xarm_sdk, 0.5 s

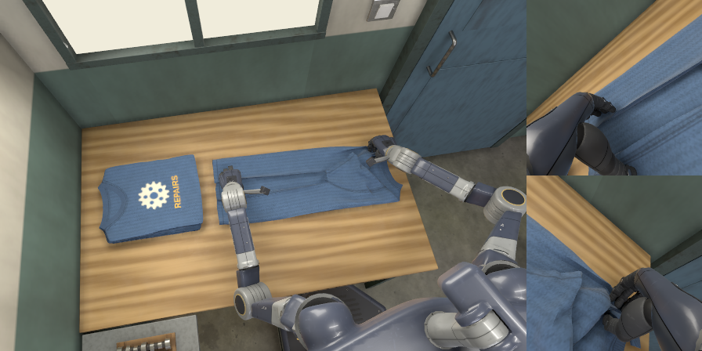R 633 -186 17, 5 0 -100, 100 0 6, 21, tips 15 29 124, 21 66 125, 4 63 125, -12 59 122, -28 62 109. L 588 344 16, 2 0 -100, -100 1 -2, 96, tips 16 9 122, 21 -98 126, 4 -106 125, -13 -107 122, -28 -103 103. Base. Camera 83 357 1314, 38 -8 -92, -18 -98 2
right.set_servo_cartesian([633.4, -186.3, 17.0, 176.8, -0.2, 90.2])
right.set_gripper_position(185)
right.move_thumb(15.2, 28.9, 123.7)
right.move_index(20.5, 66.3, 125.2)
right.move_middle(3.7, 63.3, 125.5)
right.move_ring(-12.3, 59.1, 121.8)
right.move_little(-27.9, 61.6, 109.2)
left.set_servo_cartesian([587.9, 344.1, 15.6, -178.6, 0.3, -90.4])
left.set_gripper_position(850)
left.move_thumb(16.2, 9.5, 122.4)
left.move_index(21.0, -97.7, 126.2)
left.move_middle(4.0, -106.2, 125.1)
left.move_ring(-12.5, -107.2, 121.7)
left.move_little(-27.9, -103.0, 103.0)
base.move(0.0, 0.0, 0.0)

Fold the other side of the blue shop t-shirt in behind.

right.set_servo_cartesian([633.1, -186.3, 19.3, 177.0, -0.2, 90.2])
right.set_gripper_position(569)
right.move_thumb(15.2, 4.3, 124.7)
right.move_index(20.6, 89.1, 125.9)
right.move_middle(3.7, 85.1, 126.1)
right.move_ring(-12.4, 87.4, 122.3)
right.move_little(-28.0, 89.4, 109.5)
left.set_servo_cartesian([586.2, 343.2, 7.1, -179.7, 0.0, -90.3])
left.set_gripper_position(839)
left.move_thumb(17.6, 8.3, 122.4)
left.move_index(21.6, -97.6, 126.3)
left.move_middle(3.2, -105.4, 125.6)
left.move_ring(-12.5, -107.1, 121.8)
left.move_little(-28.1, -104.1, 102.1)
